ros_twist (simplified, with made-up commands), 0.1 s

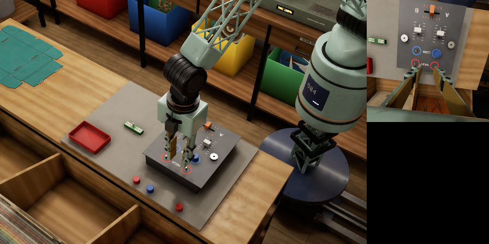R 857 113 132, 2 0 -100, -43 90 -1, 40. Base. Camera 1253 761 1154, -35 -56 -75, -87 49 4

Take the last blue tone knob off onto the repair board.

twist: {linear: {x: -0.158, y: -0.006, z: -0.017}, angular: {x: 0.00, y: 0.00, z: 0.00}}
gripper: {position: 0.040}
cmd_vel: {linear: {x: 0.000, y: 0.000}, angular: {z: 0.00}}
